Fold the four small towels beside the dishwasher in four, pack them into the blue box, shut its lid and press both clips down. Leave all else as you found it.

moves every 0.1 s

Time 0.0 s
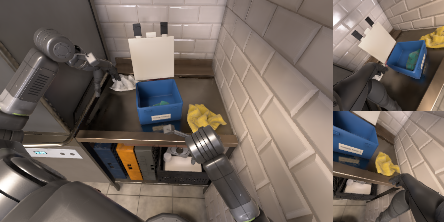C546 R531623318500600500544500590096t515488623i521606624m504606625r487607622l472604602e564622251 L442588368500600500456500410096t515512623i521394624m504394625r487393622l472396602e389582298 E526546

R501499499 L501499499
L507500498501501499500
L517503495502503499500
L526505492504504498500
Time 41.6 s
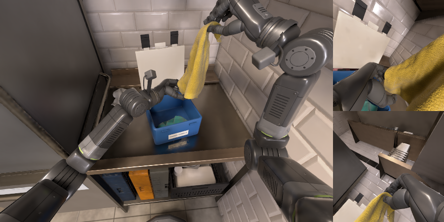C546 R530529357448547571473412538001t516538625i521555627m503553626r487548622l473549610e575603301 L519591364593535510511500401050t515486625i521421625m504421625r488420622l472418609e426609284 E494546

hold
hold
hold
L499499499
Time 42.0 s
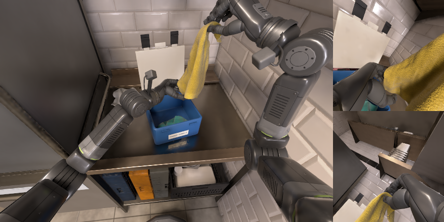C546 R530529357448547571473412538001t516538625i521555627m503553626r487548622l473549610e575603301 L519591364593535510511500401050t515486625i521421625m504421625r488420622l472418609e426609284 E494546

hold
hold
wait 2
Lt500498500i500502500m500502500r500502500l500502500
Lt500495500i500505500m500505500r500505500l500506500
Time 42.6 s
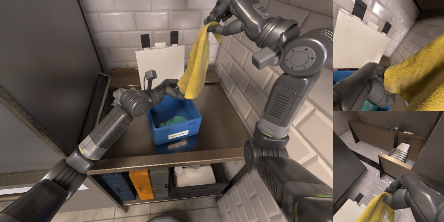C546 R530529357448547571473412538001t516538625i521555627m503553626r487548622l473549610e575603301 L519591364593535510511500401048t515485625i521422625m504422625r488421622l472419609e426609284 E494546

Lm500505500r500505500
Lt500495500i500505500m500505500r500505500l500506500
Lt500495500i500505500m500505500r500505500l500506500
Lt500495500i500505500m500505500r500505500l500506500
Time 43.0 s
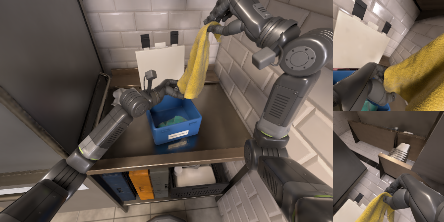C546 R530529357448547571473412538001t516538625i521555627m503553626r487548622l473549610e575603301 L519591364593535510511500401035t515479625i521428625m504429625r488427622l472427609e426609284 E494546

Lt500495500i500505500m500505500r500505500l500505500
Lt500495500i500505500m500505500r500505500l500505500
Lt500495500i500505500m500505500r500505500l500505500
Lt500494500i500505500m500505500r500505500l501505500
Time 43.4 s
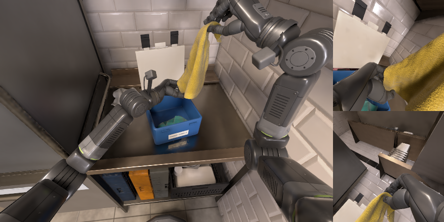C546 R530529357448547571473412538001t516538625i521555627m503553626r487548622l473549610e575603301 L519591364593535510511500401023t515473625i521434626m504435625r488434622l472433609e426609284 E494546

Lt500494500i500506500m500505500r500505500l501505500
Lt500494500i500506500m500505500r500505500l500505500
Lt500494500i500506500m500505500r500505500l500505500
Lt500494500i500506500m500505500r500505500l500505500
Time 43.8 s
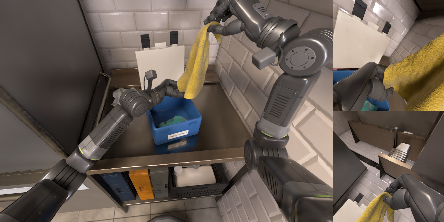C546 R530529357448547571473412538001t516538625i521555627m503553626r487548622l473549610e575603301 L519591364593535510511500401010t515466625i521441626m504441625r488440622l472439609e426609284 E494546

Lt500494500i500506500m500505500r500505500l500505500
Lt500494500i500506500m500505500r500505500l500505500
Lt500494500i500506500m500505500r500505500l500505500
Lt500492499i500507499m500506500r500505500l500505500
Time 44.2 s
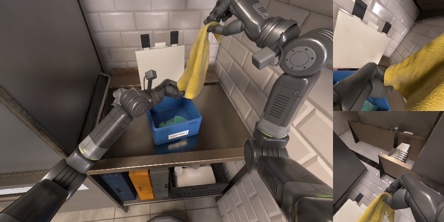C546 R530529357448547571473412538001t516538625i521555627m503553626r487548622l473549610e575603301 L519591364593535510511500401002t515462626i521446627m504446626r488446622l472446609e426609284 E494546

Lt500491499i500508498m500506500r500506500l500505500
Lt500496498i500505498m500507499r500506500l500505500
Lt501483494i499511496m500506496r500505500
Lt503469487i498518493m501509494
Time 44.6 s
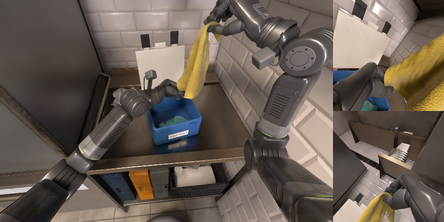C546 R530529357448547571473412538001t516538625i521555627m503553626r487548622l473549610e575603301 L519591364593535510511500401000t515464626i521449626m504449626r488452622l472451609e426609284 E494546

Lt505456478i497522489m501511492
Lt505456478i498523489m501512494
hold
hold
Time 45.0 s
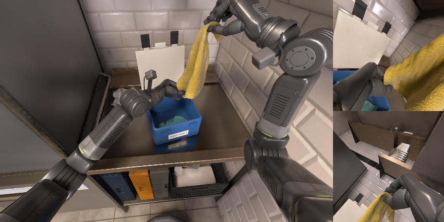C546 R530529357448547571473412538001t516538625i521555627m503553626r487548622l473549610e575603301 L519591364593535510511500401000t514461626i522448626m503448626r488453622l472451609e426609284 E494546

hold
hold
hold
hold
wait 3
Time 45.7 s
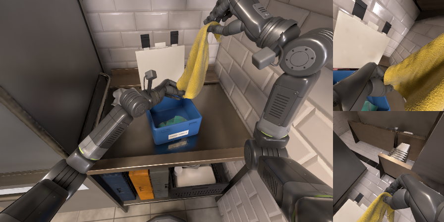C546 R530529357448547571473412538001t516538625i521555627m503553626r487548622l473549610e575603301 L519591364593535510511500401000t514461626i522448626m503448626r488453622l472451609e426609284 E494546

hold
hold
hold
hold
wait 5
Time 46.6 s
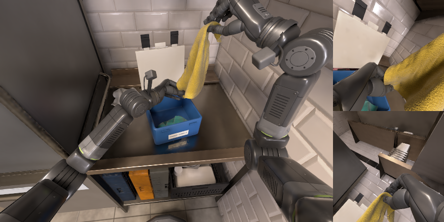C546 R530529357448547571473412538001t516538625i521555627m503553626r487548622l473549610e575603301 L519591364593535510511500401000t514461626i522448626m503448626r488453622l472451609e426609284 E494546

Le511508496
Le523516490
Le529518488
Le531516488
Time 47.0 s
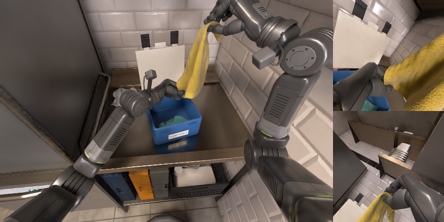C546 R530528357448547571473412538001t516538625i521555627m503553626r487548622l473549610e575602302 L519590364593535510511500401000t514461626i522448626m503448626r488453622l472451609e434614281 E494546

Le533513488
Le524508491
L499499499
hold
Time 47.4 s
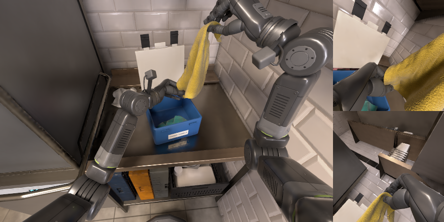C546 R530528357448547571473412538001t516538625i521555627m503553626r487548622l473549610e575602302 L519590364593535510511500401000t514461626i522448626m503448626r488453622l472451609e444618277 E494546

hold
hold
hold
hold
hold
